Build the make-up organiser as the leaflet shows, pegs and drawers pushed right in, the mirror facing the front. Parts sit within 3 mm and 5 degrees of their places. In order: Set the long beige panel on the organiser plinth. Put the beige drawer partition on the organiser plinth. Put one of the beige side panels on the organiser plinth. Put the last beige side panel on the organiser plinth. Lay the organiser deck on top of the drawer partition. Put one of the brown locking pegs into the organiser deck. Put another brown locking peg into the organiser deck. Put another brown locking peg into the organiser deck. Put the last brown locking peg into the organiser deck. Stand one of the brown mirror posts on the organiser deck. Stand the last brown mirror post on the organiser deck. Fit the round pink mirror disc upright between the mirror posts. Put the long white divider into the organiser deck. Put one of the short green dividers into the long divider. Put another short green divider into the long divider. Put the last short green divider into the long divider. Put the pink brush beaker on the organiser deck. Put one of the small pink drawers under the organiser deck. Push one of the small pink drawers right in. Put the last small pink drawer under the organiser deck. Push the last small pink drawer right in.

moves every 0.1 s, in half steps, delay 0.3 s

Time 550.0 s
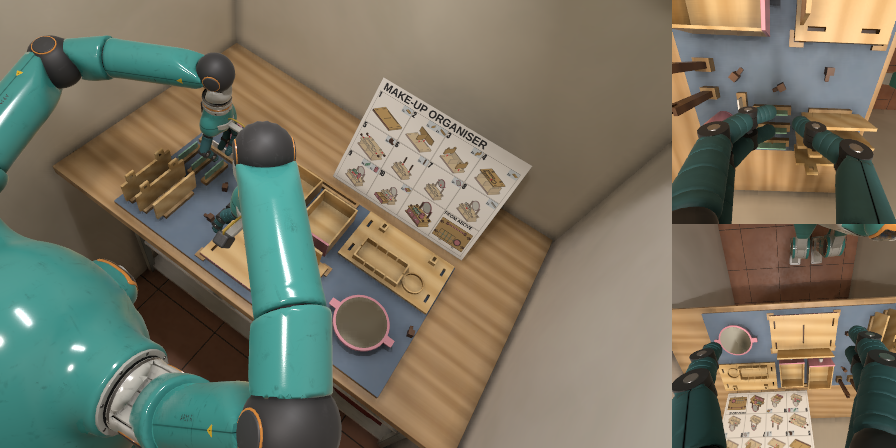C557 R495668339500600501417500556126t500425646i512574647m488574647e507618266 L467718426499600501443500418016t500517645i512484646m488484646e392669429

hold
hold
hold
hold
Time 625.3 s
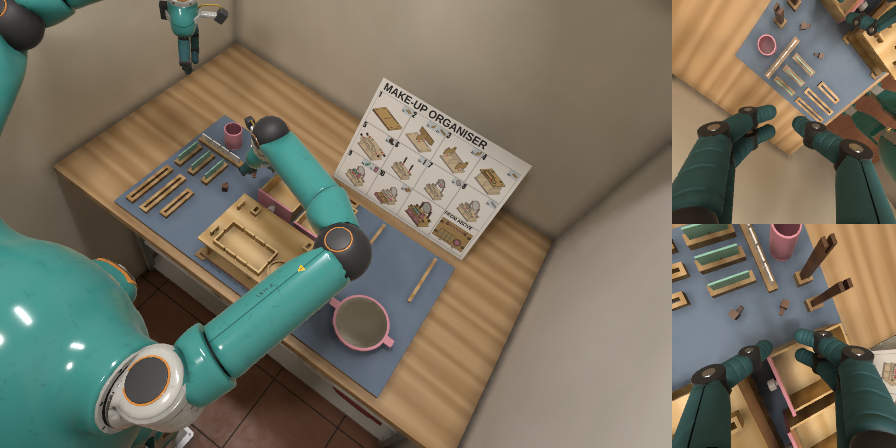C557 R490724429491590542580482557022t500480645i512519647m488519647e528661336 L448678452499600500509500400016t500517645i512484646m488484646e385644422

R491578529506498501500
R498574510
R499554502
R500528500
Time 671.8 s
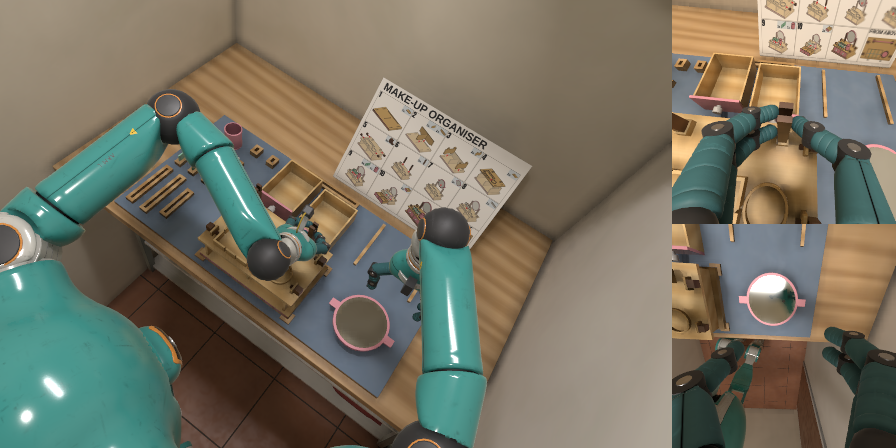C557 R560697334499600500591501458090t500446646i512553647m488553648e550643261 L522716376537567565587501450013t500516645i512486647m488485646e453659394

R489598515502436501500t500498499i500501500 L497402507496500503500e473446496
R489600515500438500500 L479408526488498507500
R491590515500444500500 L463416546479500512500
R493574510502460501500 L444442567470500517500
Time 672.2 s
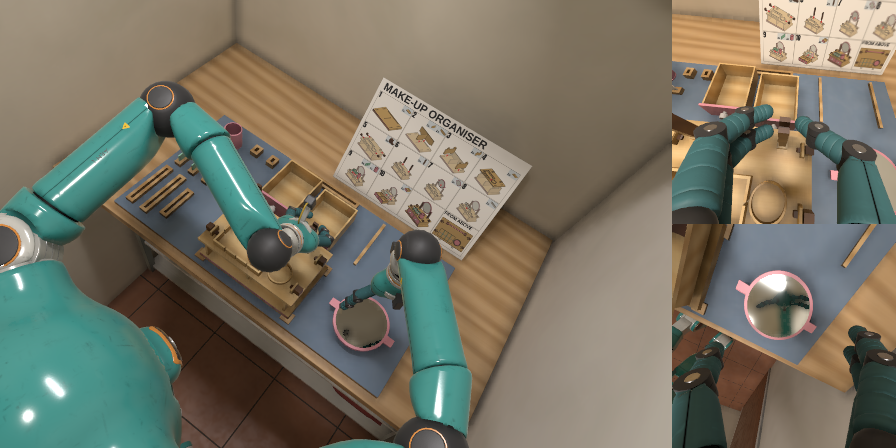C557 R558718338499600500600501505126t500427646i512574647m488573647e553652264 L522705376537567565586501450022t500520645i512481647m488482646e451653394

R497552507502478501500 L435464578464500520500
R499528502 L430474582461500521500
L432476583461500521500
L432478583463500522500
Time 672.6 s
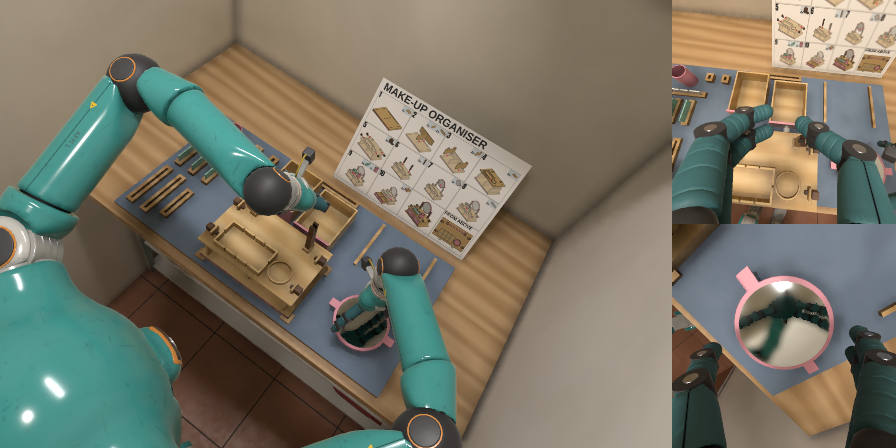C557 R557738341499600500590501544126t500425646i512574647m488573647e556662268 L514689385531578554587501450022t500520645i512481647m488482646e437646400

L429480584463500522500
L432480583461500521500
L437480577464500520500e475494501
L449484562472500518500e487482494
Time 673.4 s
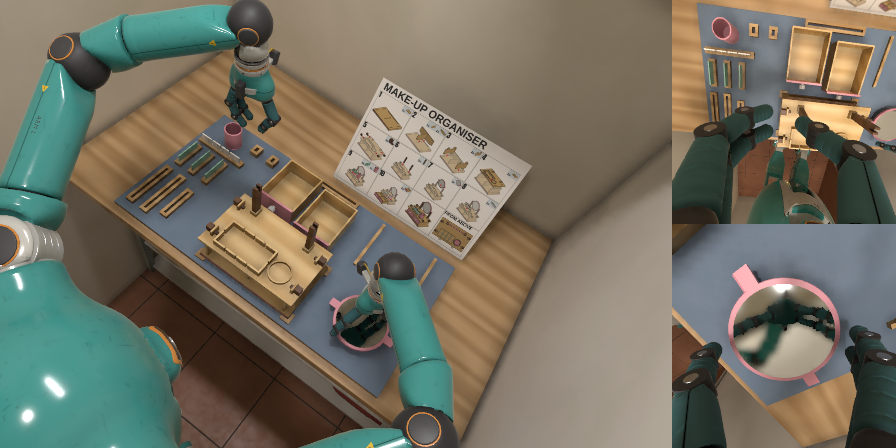C557 R557741341499600500588501547126t500425646i512574647m488573647e556664269 L485680418503600503586499450022t500520645i512481647m488481646e414648408

L501500498
Rm500501500
Rt500495498i500504498m500505498
Rt500486491i500514492m500514492
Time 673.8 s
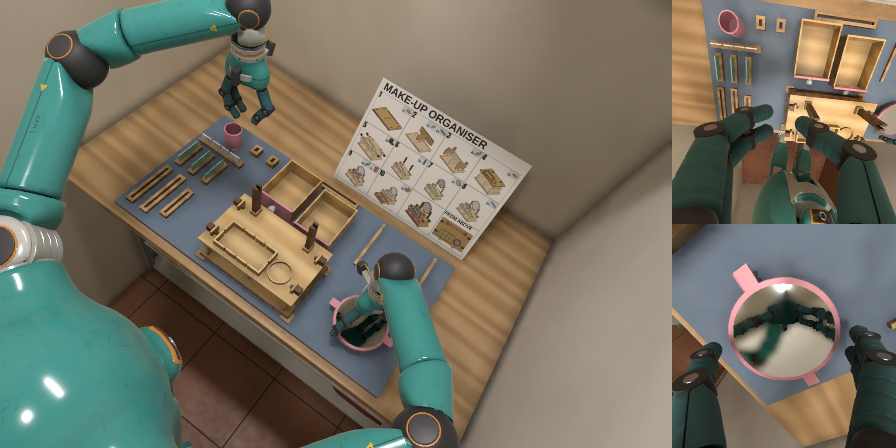C557 R557741341499600500588501547126t500425646i512574647m488573647e556664269 L482679421500600498586499450022t500520645i512481647m488481646e414647408

Rt500478485i500523486m500523487
Rt500478482i500524484m500524484
Ri500517487
Rt500492492
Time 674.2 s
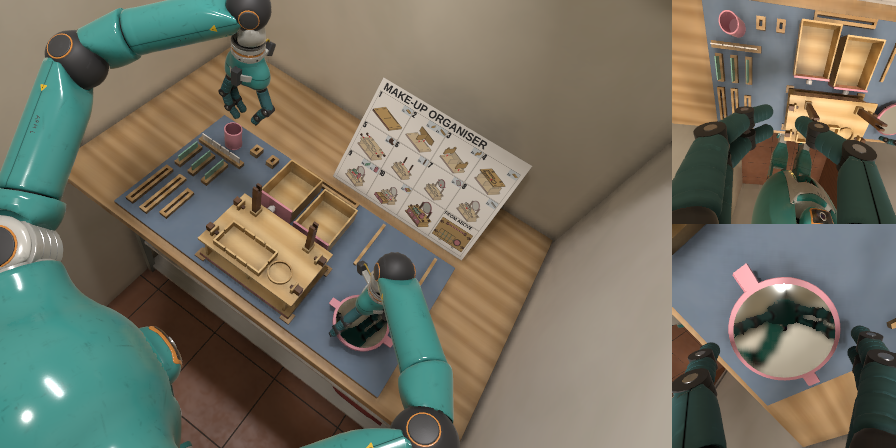C557 R557741341499600500588501547126t500421644i512578645m488578645e556664269 L483679421500600499586499450022t500520645i512481647m488481646e414647408

hold
hold
R500504500t500504504i500495503m500496503
R499510502t500512510i500487508m500487508
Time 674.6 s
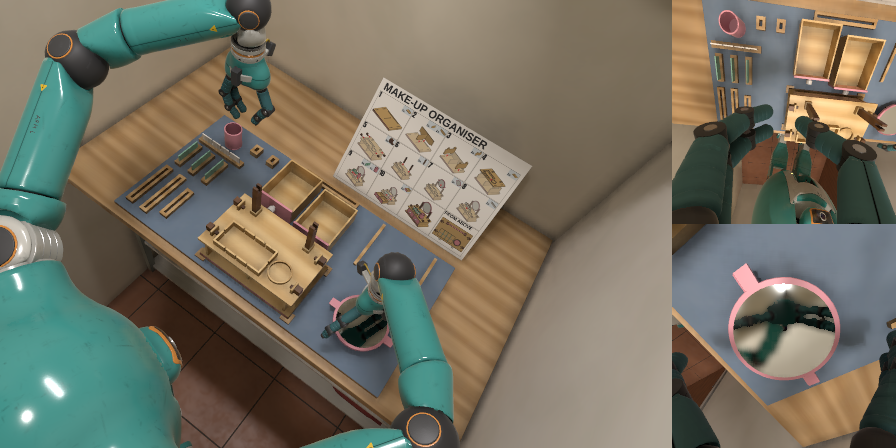C557 R557741341499600500588501547126t500400627i512601630m488601630e556664269 L483679421500600499586499450022t500520645i512481647m488481646e414647408

R497514501t500512510i500487508m500487508
R498514499498500499500t500512509i500488508m500489507
R498516499t500510507i500494504m500490506
R500518500t500503502i500495503m500494504
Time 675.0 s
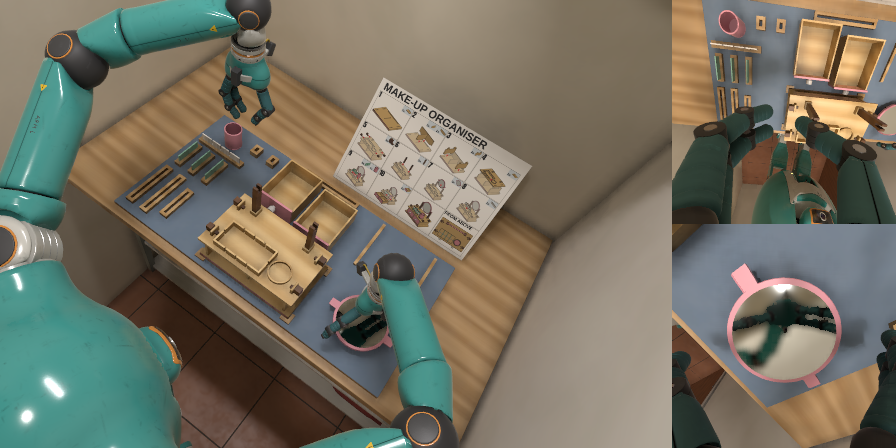C557 R556743341499600500588501547126t500405631i512593634m488595634e556664269 L483679421500600499586499450022t500520645i512481647m488481646e414647408

R500518500t500502502i500496503m500495504
R500516500t500502502m500497502
R500510500t500502502
Rt500501501i500498501m500497502
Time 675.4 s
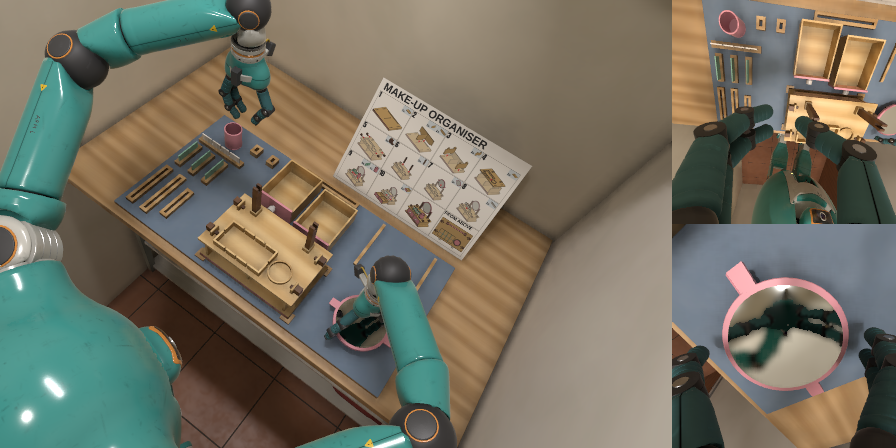C557 R556746341500600500588501547126t500415639i512585640m488584640e556666270 L483679421500600499586499450022t500520645i512481647m488481646e414647408

Rt500501501i500499500m500499500
Rt500505503i500494503m500495503
Ri500496503m500495503
Rt500505503
Rt500504502i500496502m500495502
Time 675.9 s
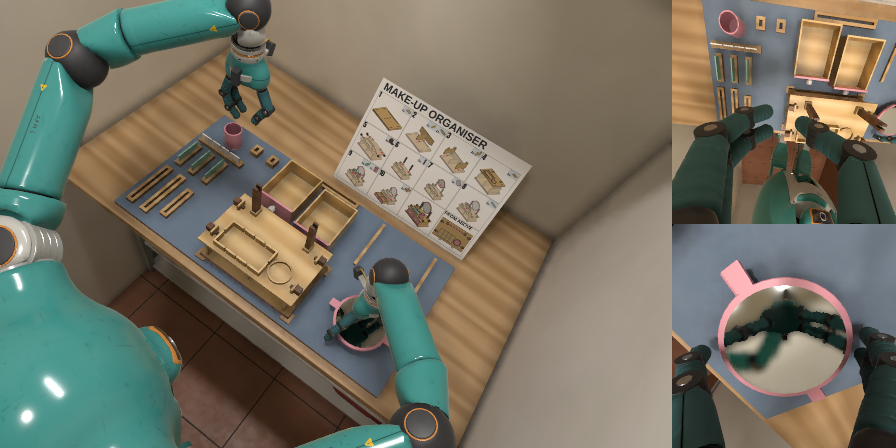C557 R556748341500600500588501547126t500416641i512581642m488581642e556667270 L483679421500600499586499450022t500520645i512481647m488481646e414647408

Rt500503502i500494502m500495502
Rt500503502i500493502m500495502
Rt500504501i500496501m500494501
Rt500505501i500494501m500494501
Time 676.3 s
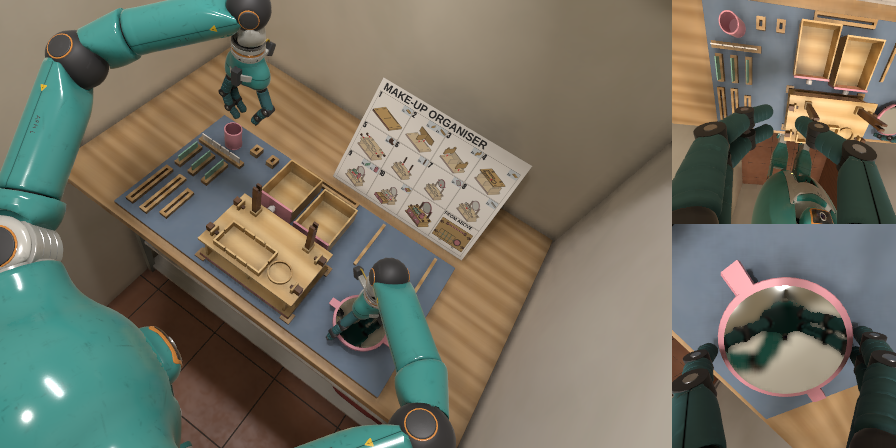C557 R556748341500600500588501547126t500422644i512577645m488576645e556667270 L483679421500600499586499450022t500520645i512481647m488481646e414647408

Rt500505500i500494500m500495500
Rt500499500i500497500m500501500
Rt500514505i500492503m500491503
Rt500529507i500482505m500480505
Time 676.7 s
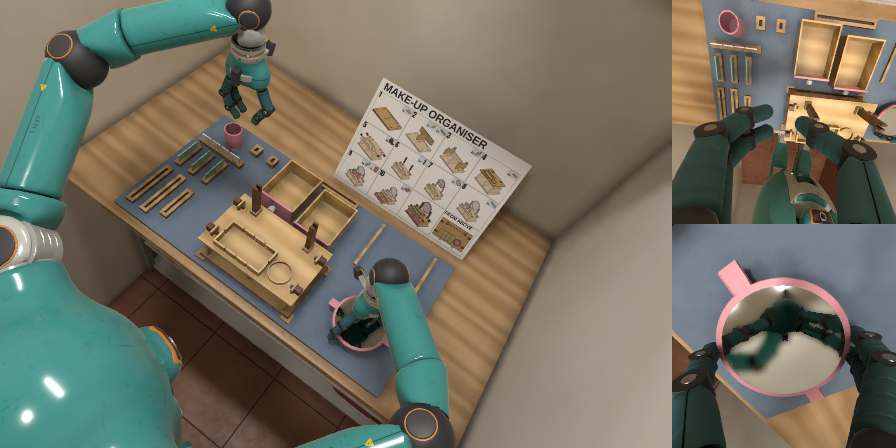C557 R556748341500600500588501547126t500426645i512571647m488570647e556667270 L483679421500600499586499450022t500520645i512481647m488481646e414647408

Rt500541506i500472505m500470504
Ri500471505m500471504
R502492501m500470504
R502478501i500471504
R500458500
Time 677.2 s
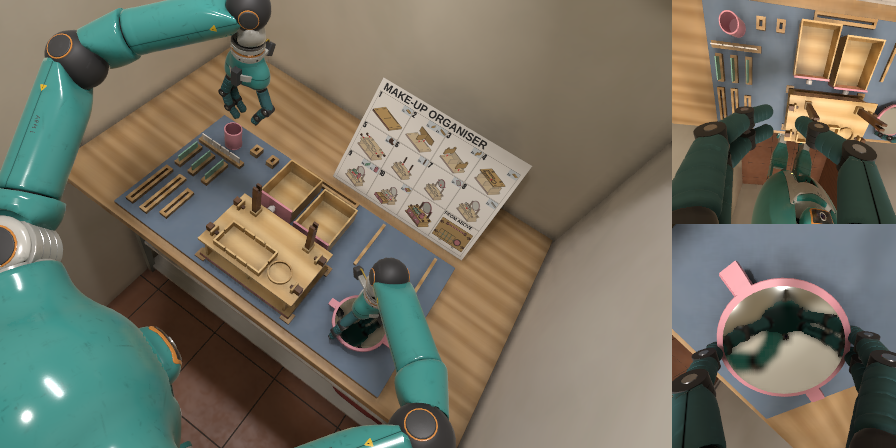C557 R556748341499600500588501547123t500428646i512569647m488569647e556667270 L482679421500600499586499450022t500520645i512481647m488481646e414647408

R500440500
R500428500
R500426500e492462494
R500434500e491464496
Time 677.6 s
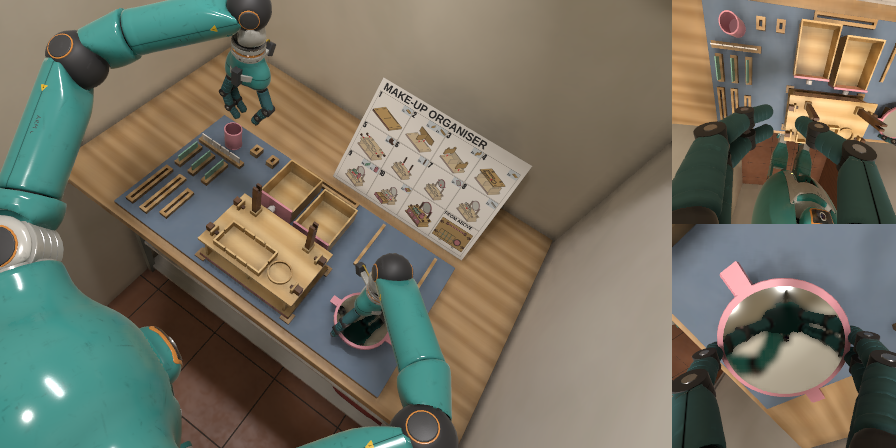C557 R556742341500600500588501547123t500428646i512569647m488569647e556665270 L483679421500600499586500450022t500520645i512481647m488481646e414647408

R502448501
R500468500
R500484500
hold
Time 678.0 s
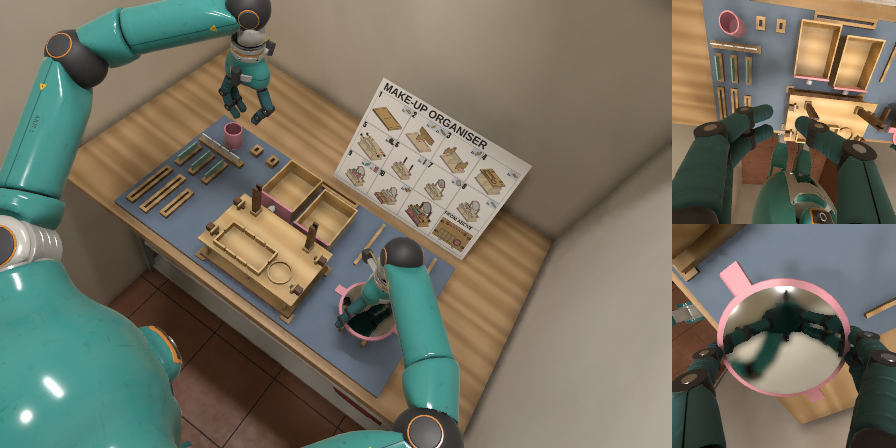C557 R556727341500600500588501547123t500428646i512569647m488569647e554657268 L482679421500600499586499450022t500520645i512481647m488481646e414647408

hold
R485486513511500492500
R467472527523500484500
R451456539535498477500
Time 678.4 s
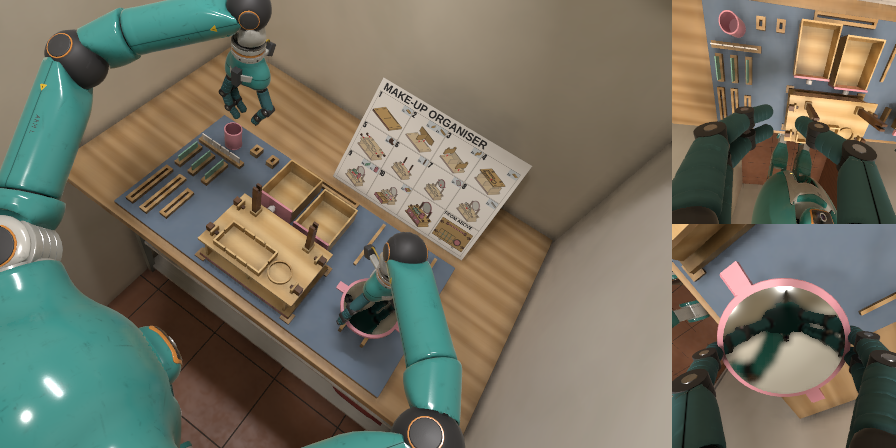C557 R556724341499600500588501547123t500428646i512569647m488569647e554656267 L483679421500600499586500450022t500520645i512481647m488481646e414647408

R440448547541498473500
R435442553545500470500
R435442553548500469500e480460504
R435444553548498469500e478462514
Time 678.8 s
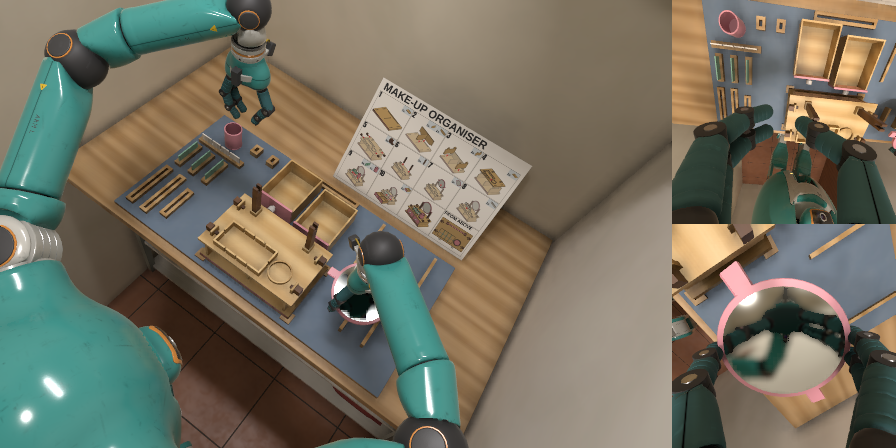C557 R549717348513597519587480545123t500428646i512569647m488569647e553652265 L483679421500600499586499450022t500520645i512481647m488481646e414647408

R433444553548498469500
R434444555548498469500
R434444555549500472500
R436444556549500470500
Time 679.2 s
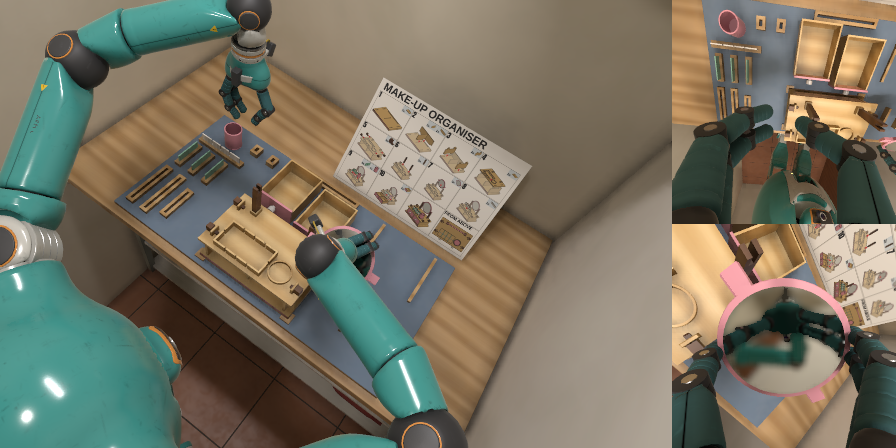C557 R536705360534580550578447533123t500428646i512569647m488569647e549644265 L483679421500600499586500450022t500520645i512481647m488481646e414647408

R436444556548498469500
R435446558548498469500e450498583
R435452558548500469500
R439482553547500471500
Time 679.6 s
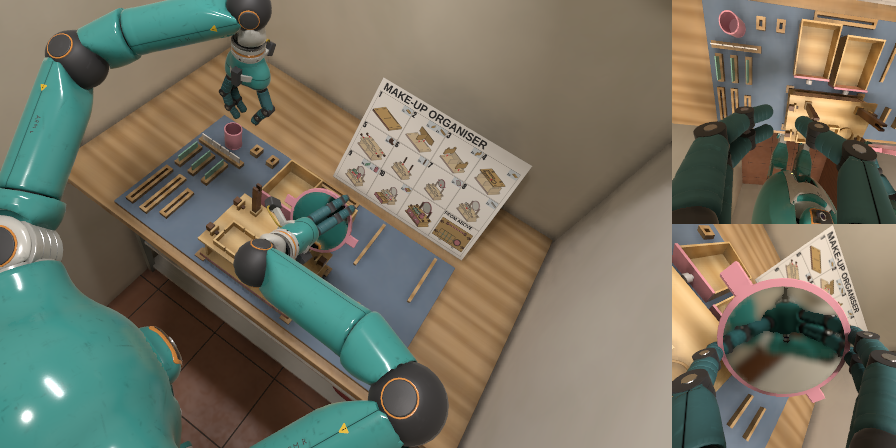C557 R522692373548548573563423510123t500428646i512569647m488569647e544641277 L483679421500600499586500450022t500520645i512481647m488481646e414647408

R447516546541498475500e437534592
R467556527525498485500e437520572
R487574509e438504552
R498572499e452504537
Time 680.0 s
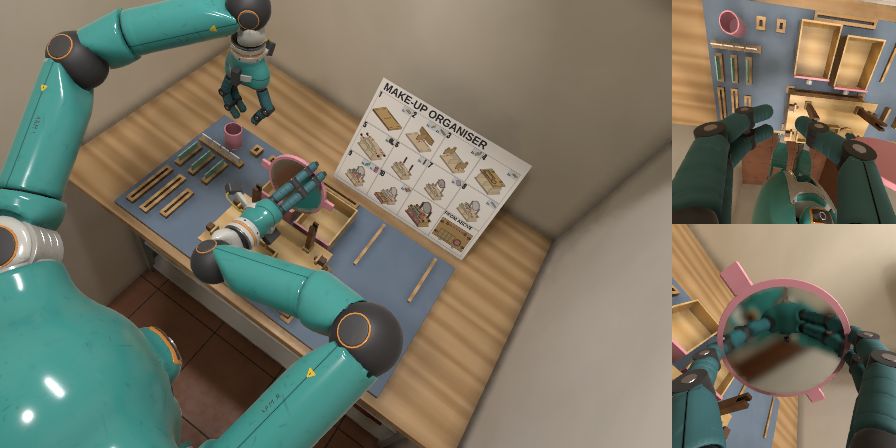C557 R509685385555510583545412482123t500428646i512569647m488569647e532643296 L482679421500600499586499450022t500520645i512481647m488481646e414647408

R501554498e463506527
R503530499e480506515 L500500500
hold
hold
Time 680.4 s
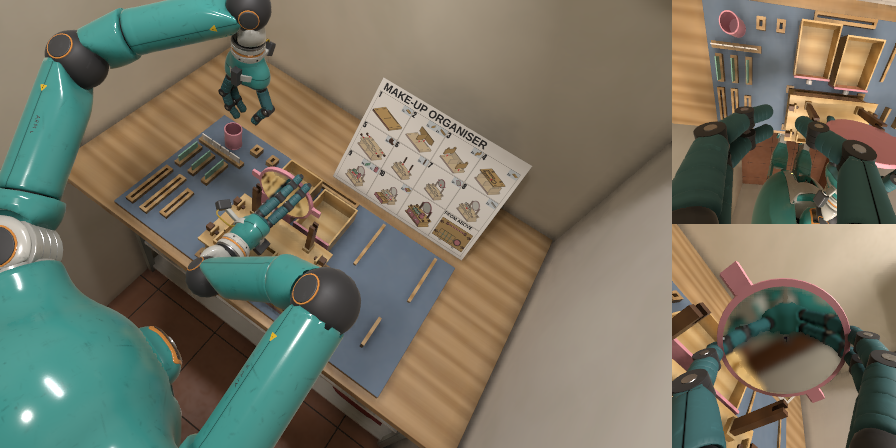C557 R506699387554501584540412475123t500428646i512569647m488569647e520646308 L483679421500600499586500450022t500520645i512481647m488481646e414647408

hold
R503510499497500496500e488500506
R504520497496502494500e481502511
R504520497496502494500e479502512
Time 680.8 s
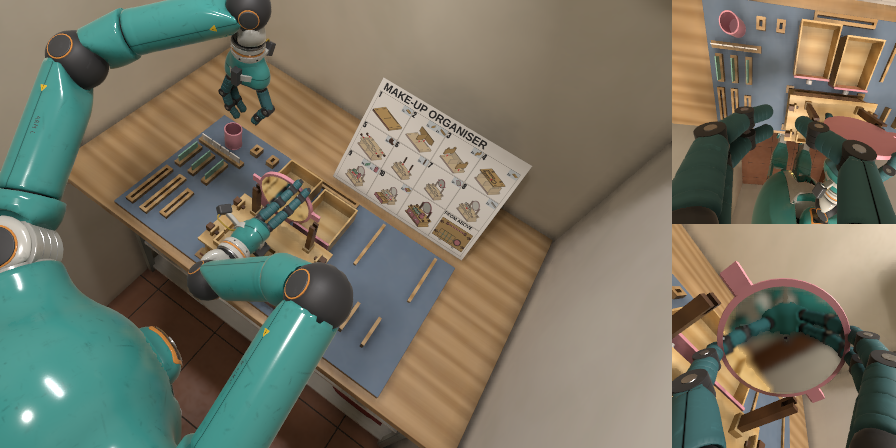C557 R506701387554501584541412475123t500428646i512569647m488569647e517646310 L482679421500600499586499450022t500520645i512481647m488481646e414647408

R503516499498502495500e480498510
R500514500e477498511
R500514500e483496508
R500506500e485492504
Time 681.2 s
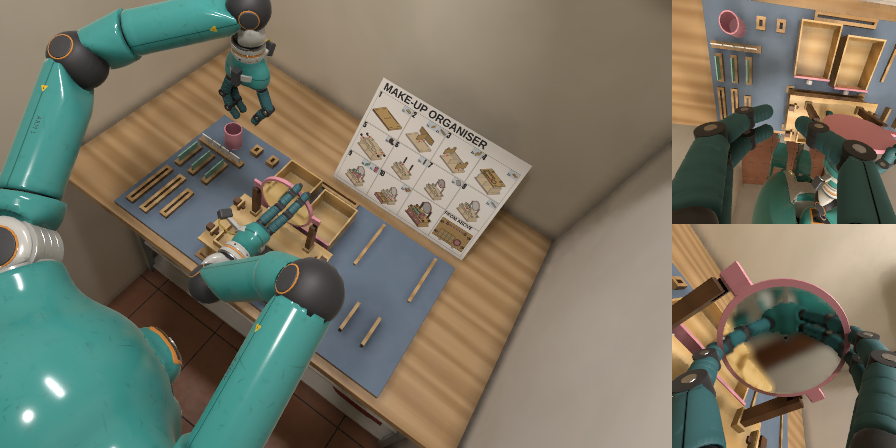C557 R507705387555501583537410477123t500428646i512569647m488569647e514647312 L482679421500600499586499450022t500520645i512481647m488481646e414647408

Re486490502
R496498503
R492500503
hold
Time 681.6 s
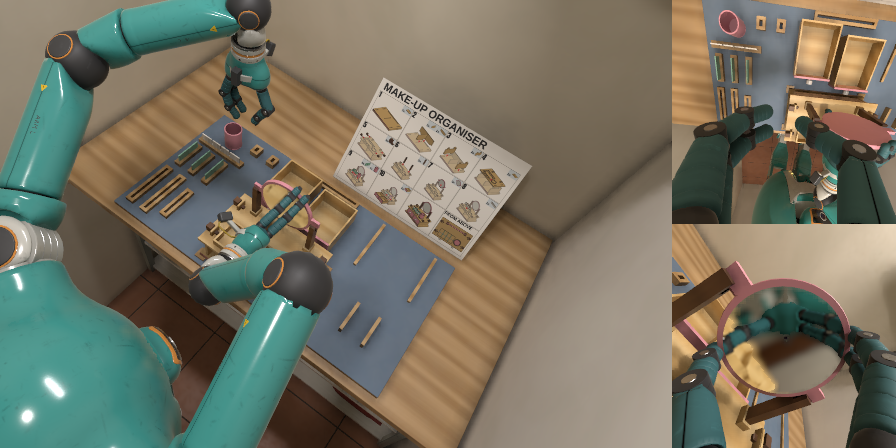C557 R507707387556501583536410477123t500428646i512569647m488569647e510646314 L482679421500600499586500450022t500520645i512481647m488481646e414647408

R497500501t500537504i500470504m500470504
hold
R500502500501500503500
hold
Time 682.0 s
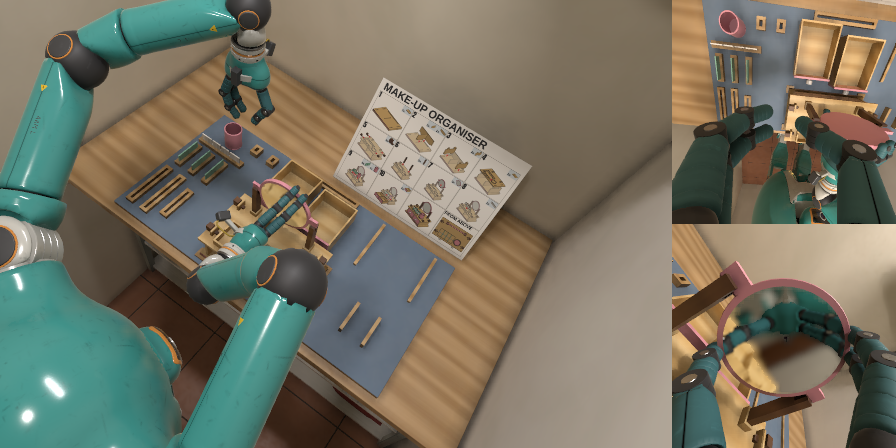C557 R506707387556501583536410477123t500428646i512569647m488569647e508646314 L482679421500600499586499450022t500520645i512481647m488481646e414647408

R500502500501500503500
R500500500503500504500
R500500500
R500500500501500503500
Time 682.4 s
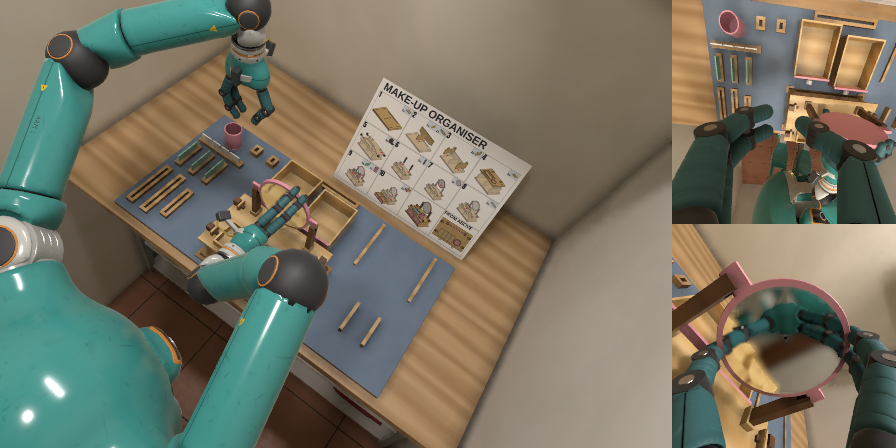C557 R506707387556501583537410476123t500428646i512568647m488568647e509646315 L483679421500600499586499450022t500520645i512481647m488481646e414647408

R500502500501500503500
R503502499
R504502497
hold
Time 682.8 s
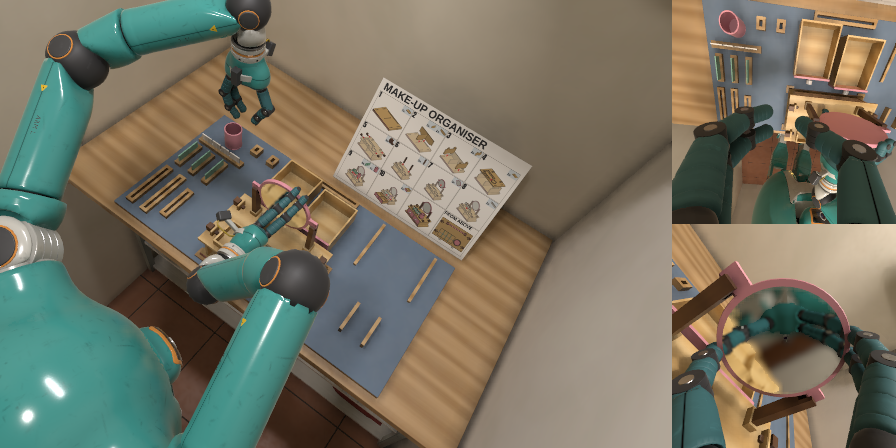C557 R506708387556501583539412475123t500428646i512568647m488568647e509646315 L482679421500600499586499450022t500520645i512481647m488481646e414647408

hold
hold
R500504500 L495524511499482502500i500501499
R500510500 L491548524501464503500t500495498i500505498m500504499
R499514502 L484572539501448503500t500498500i500503500m500503500
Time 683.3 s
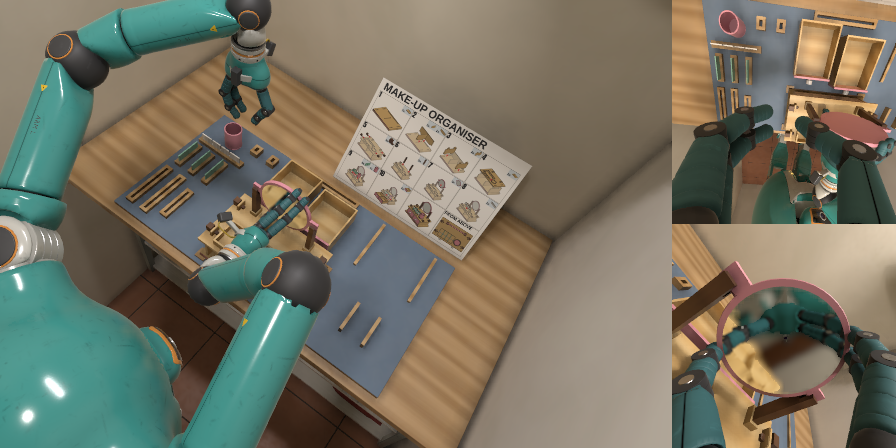C557 R506708387556501583540412475123t500428646i512568647m488568647e510647314 L483679421500600499586499450022t500520645i512481647m488481646e414647408

R500512500t500528505i500478504m500478504 L480586546501438503500t500496499i500503499m500503499
Rt500509503i500493502m500493502 L481596549500432504500t500490496i500508497m500508497
Rt500499500i500501500m500501500 L481596549500430504500t500500501i500501500m500501500e488530512
R500502500t500498500i500502500m500502500 L481596551500430504500t500494498i500505499m500505499e491526509
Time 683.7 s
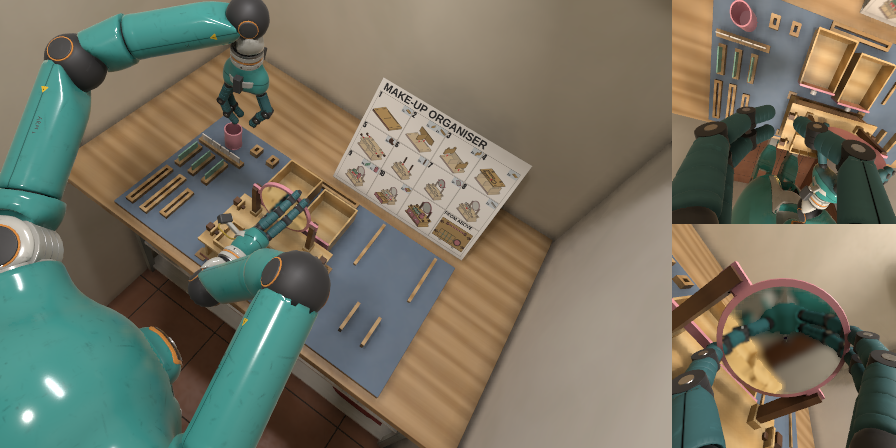C557 R506710387556501583540412475123t500428646i512568647m488568647e509648315 L481688426498600499596501471017t500518644i512484646m488484646e412651410

Rt500497500i500503501m500503501 L480596552500430504500t500505503i500496502m500497502
Rt500497499i500503500m500503500 L479598550500430504500t500497500i500502500m500502500
R499498497t500494497i500508497m500508497 L481594551501430503500t500504503i500496502m500496502
R489496486t500495497m500506496e481488502 L481594551501432503500t500503501
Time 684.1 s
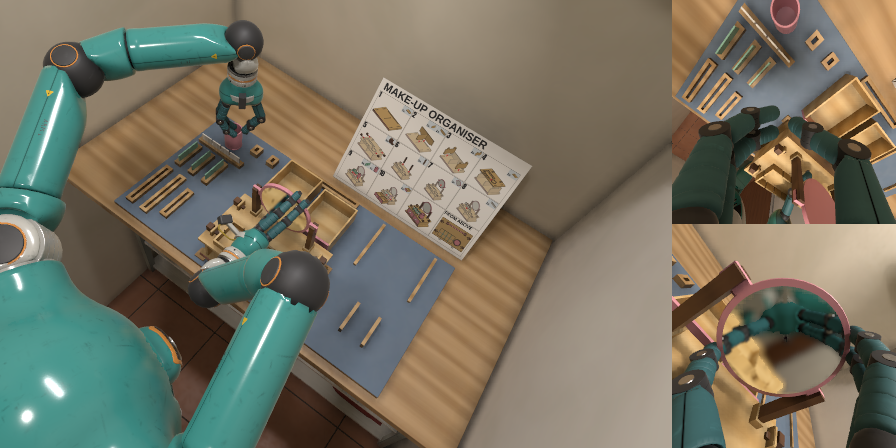C557 R506711387556501583540412475126t500426645i512571647m488571647e509649315 L476708436496600497597505522009t500514644i512487645m488487645e409657412

R482494474i500505497m500505497e465478503 L481588544499436502500i500497501m500497501
R478494467e471478502 L485572531499454502500
R481492469 L491554518500474500500
R496476476496502503500 L498530508500490500500
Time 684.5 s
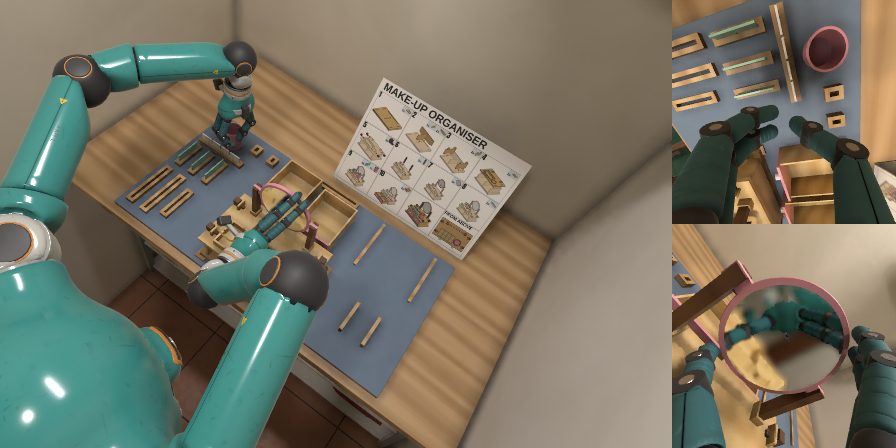C557 R505710386556501583540412475126t500421643i512578645m488578645e508648316 L472730447495600495573508568012t500515645i512486646m488486646e410666414

R516464481489504508500
R540462470474508518500e559434431
R562474454458514529500e585428401
R575480445452516537500e590434379
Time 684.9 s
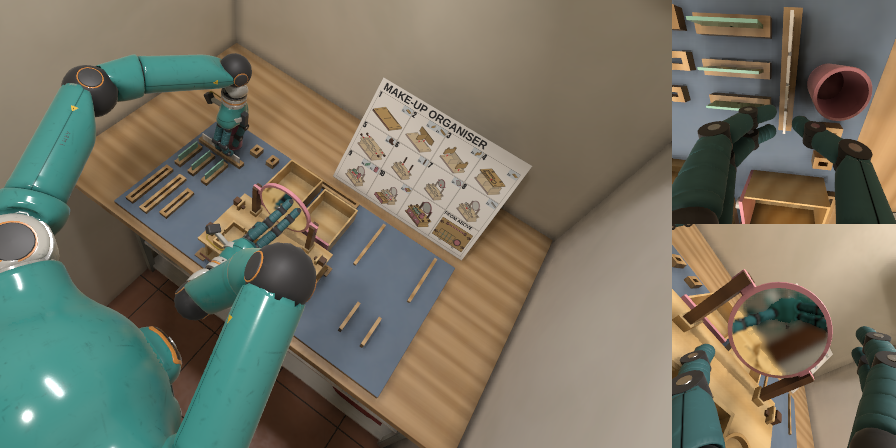C557 R502708379556503583540412476126t500419642i512579644m488579644e505643315 L470742452495600492555509583016t500517645i512484647m488485647e411672415

R576484443450516540500e591456373
R576484443450516540500e592484375
R579486445452516541500e575498387
R581488445453516544500
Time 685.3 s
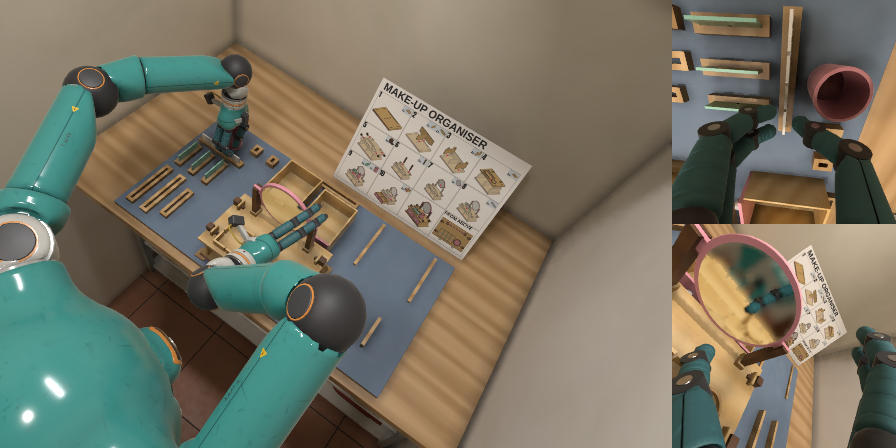C557 R514702370559535573556417494126t500419642i512580643m488579644e520629295 L470742452495600493555509583016t500517645i512484647m488485647e411672415

R579484445454516547500
R577486444455516548500
R577490444455516548500
R576492447458514547500
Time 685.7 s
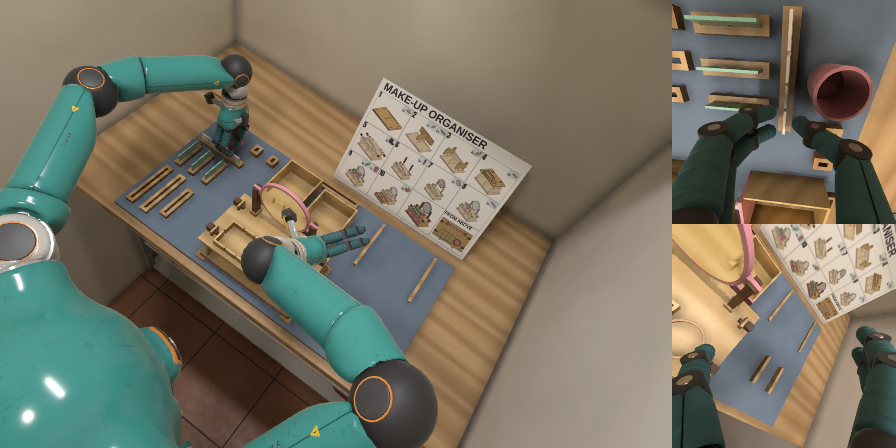C557 R531700357548574547579441512126t500419642i512580643m488579644e536627271 L470742452495600493555509583016t500517645i512484647m488484647e411671415

R570492451463514545500
R557494458470512536500
R540496470478508527500
R520498485
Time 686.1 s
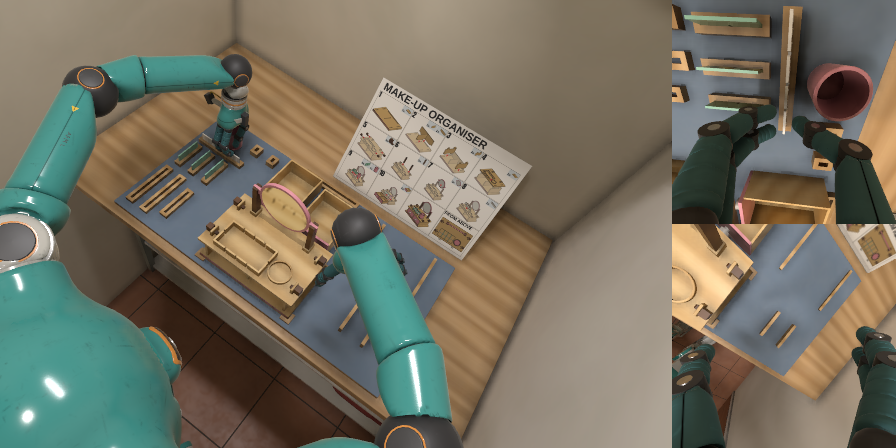C557 R547698345520597516596477515126t500419642i512580643m488579644e543633262 L470742452495600493555509583016t500517645i512484647m488484647e411672415

R506498496496500503500 L500500500
hold
hold
L500514500
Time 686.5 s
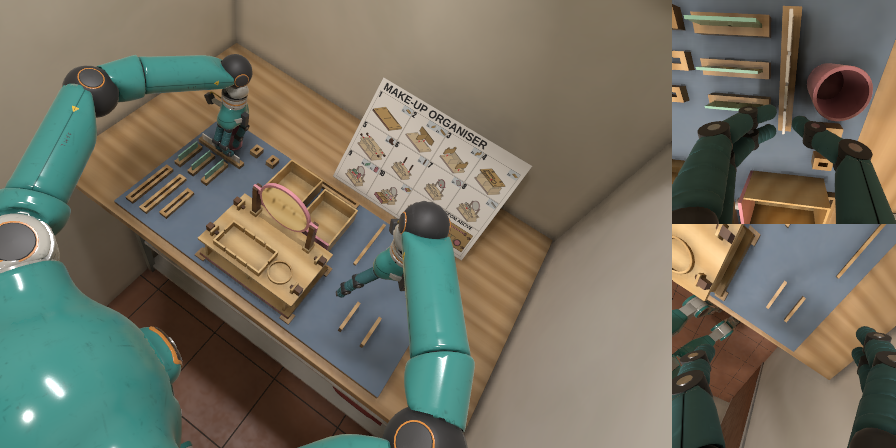C557 R555697338500600500599500511126t500419642i512580643m488579644e546638264 L470742452495600493555509583016t500517645i512484647m488484647e411672415

L500528500
L500532500
R500500500 L497528501
L498516499
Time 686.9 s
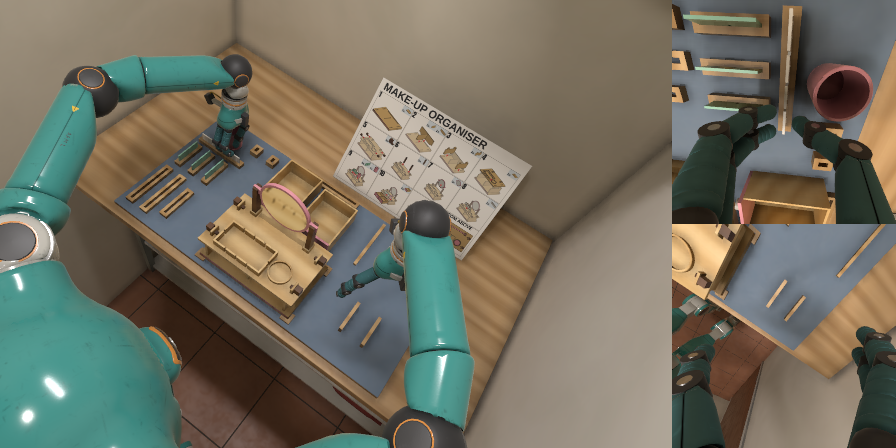C557 R555697338500600499599500512126t500419642i512580643m488579644e546638264 L470743452495600493555509583016t500517645i512484647m488484647e411672415

L500506500
hold
Lt500496500i500504500m500504500
Lt500495500i500505500m500505500
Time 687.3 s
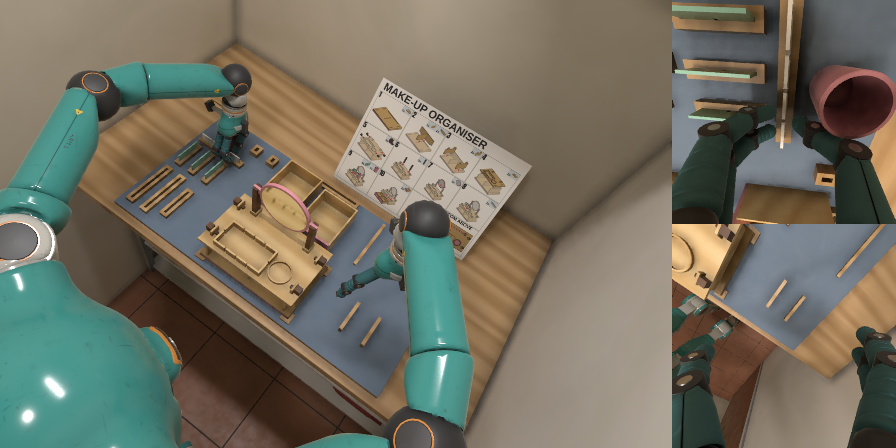C557 R555697338500600499599500512126t500419642i512580643m488579644e546638264 L470748452495600493555509583016t500517645i512484647m488484647e411674416

Li500505500m500505500
Lt500495500i500505500m500505500
Lt500495500i500505500m500505500
Li500505500m500505500
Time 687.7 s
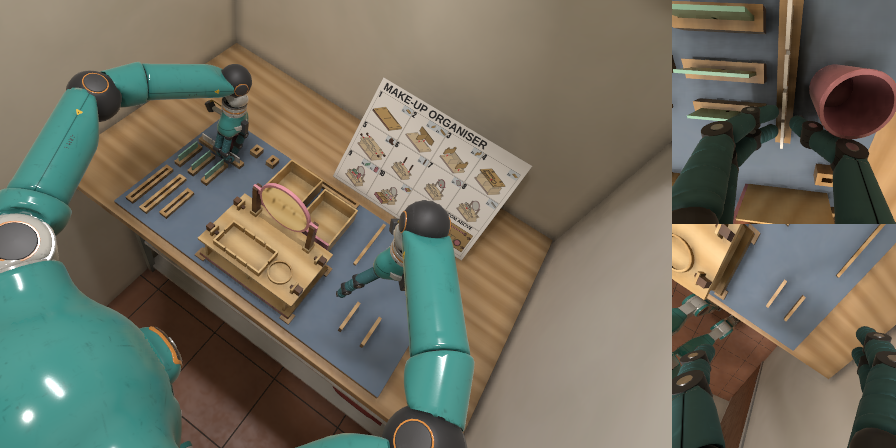C557 R555697338500600499599500512126t500419642i512580643m488579644e546638264 L470748452495600493555509583009t500513645i512487647m488488647e412675416

L500498500t500495500i500505500m500505500
L500490500t500494498i500505498m500505498
L500480500t500483490i500513493m500513493
L500472500t500473482i500521487m500521487
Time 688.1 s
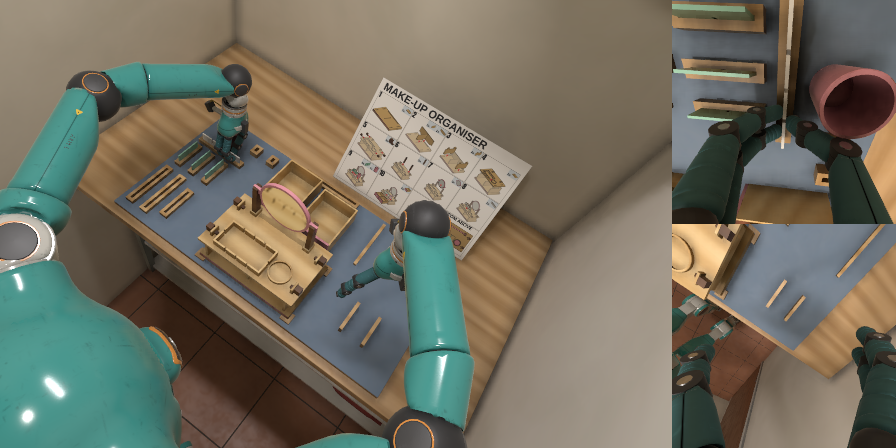C557 R555697338500600499599500512126t500419642i512580643m488579644e546638264 L470748452495600493555509583001t500510646i512492647m488492647e412675416

L500468500t500472481i500522487m500523487
L500466500t500472482i500523487
L502468501
L502480501
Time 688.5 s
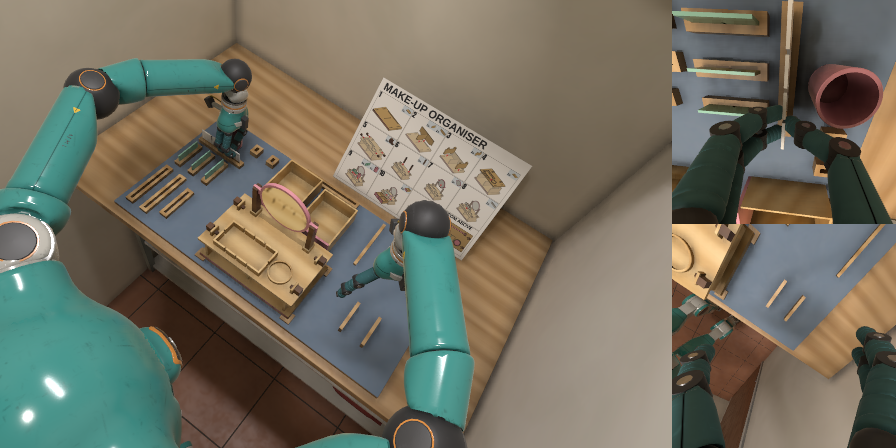C557 R555697338500600499599500512126t500419642i512580643m488579644e546638264 L470744452495600493555509583000t500507644i512493646m488493646e411673415

L500494500
hold
hold
L495494478
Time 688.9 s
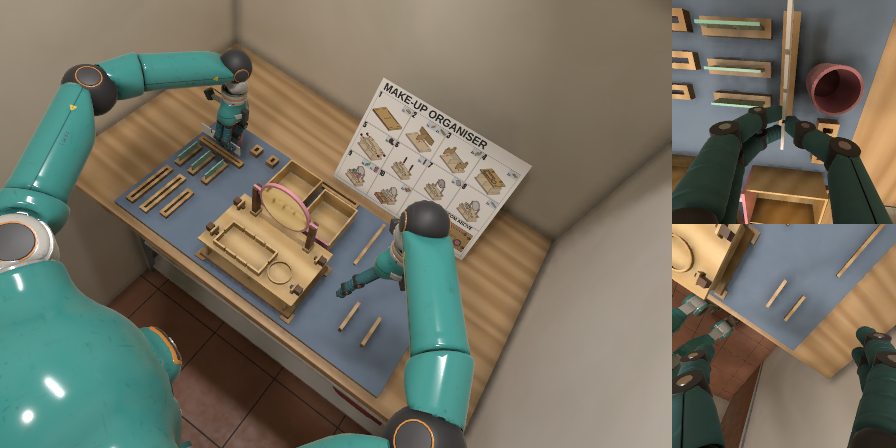C557 R555697338500600499599500512126t500419642i512580643m488579644e546638264 L470738452495600493555509583000t500507644i512493646m488493646e411670415

L487486452
L480478431
L478474416
L476472407e446468492
L475474404
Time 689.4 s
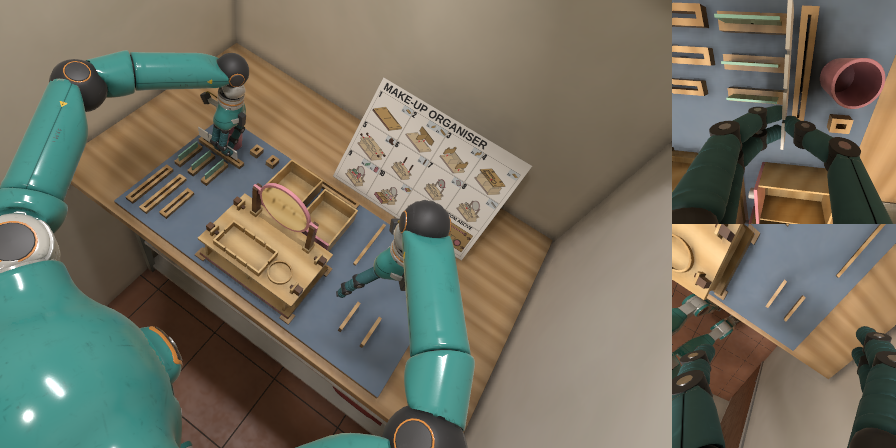C557 R555697338500600499599500512126t500419642i512580643m488579644e546638264 L468737445495600493555509583000t500507644i512493646m488493646e406669415

L480472402
L485474400
L498468402
L510468403
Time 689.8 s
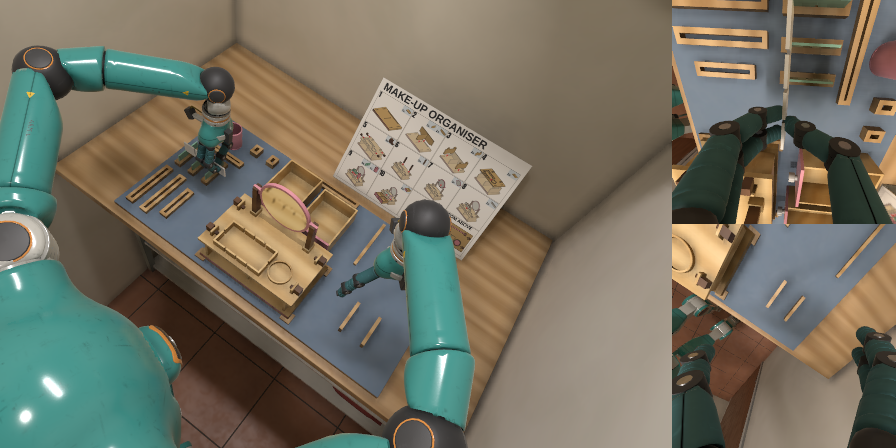C557 R555697338500600499599500512126t500419642i512580643m488579644e546637264 L463731425495600494555508583000t500507644i512493646m488493646e394662413

L524468407
L538468410496500503500e551482500
L551470416e567480498
L561470423499500502500e575478496
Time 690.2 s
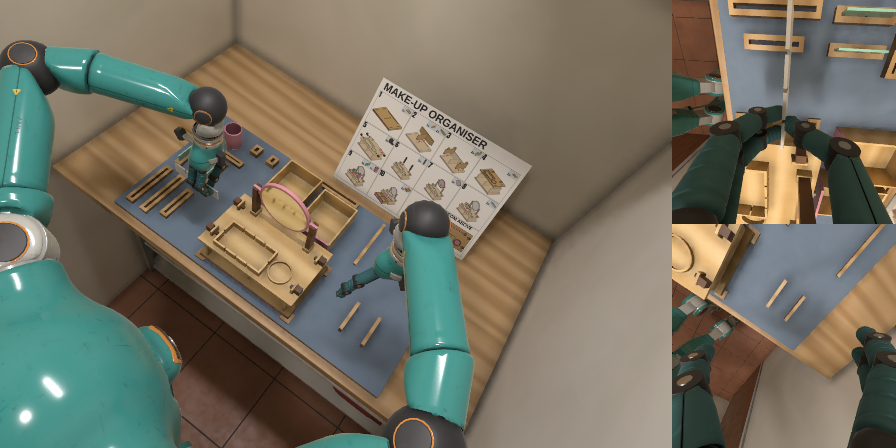C557 R555697338500600499599500512126t500419642i512580643m488579644e546637264 L463724404495600493555508583000t500507644i512493646m488493646e391659412

L569470429
L574472433
L575474436
L574478437
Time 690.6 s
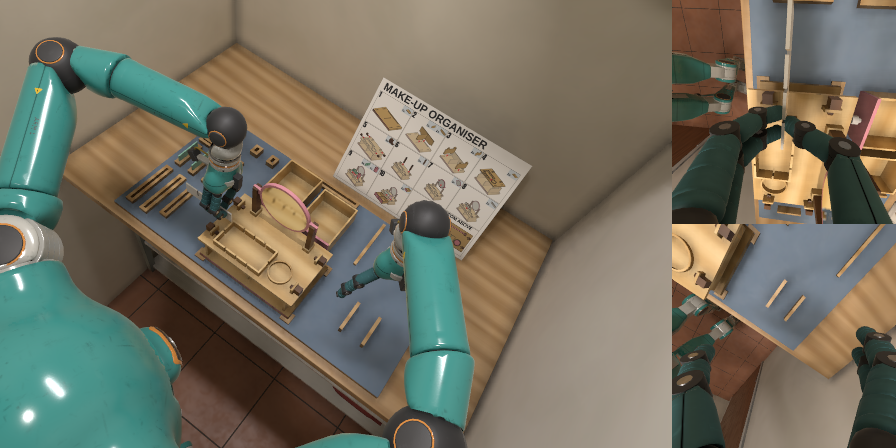C557 R555697338500600499599500512126t500419642i512580643m488579644e546638264 L475717386494600493555509583000t500507644i512493646m488493646e404655412

L564500444
L550524455
L527540475
L510544494
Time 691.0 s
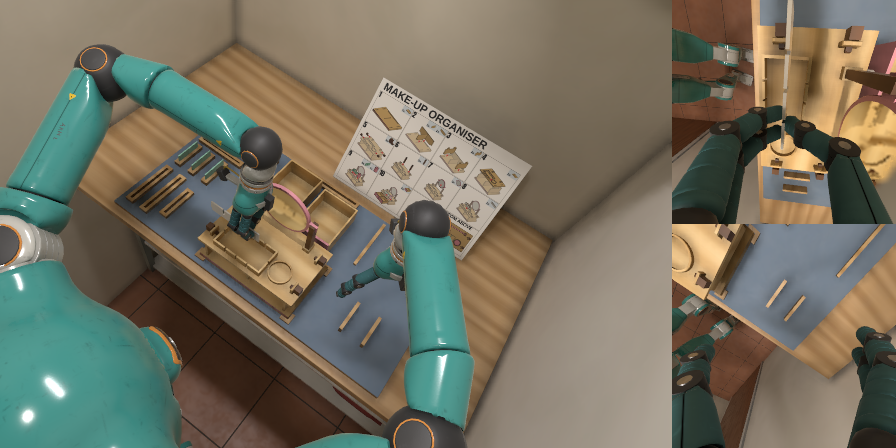C557 R555697338500600499599500512126t500419642i512580643m488579644e546638264 L490713372493600493555510583000t500507644i512493646m488493646e424652408

L500528500
hold
L500500500
hold
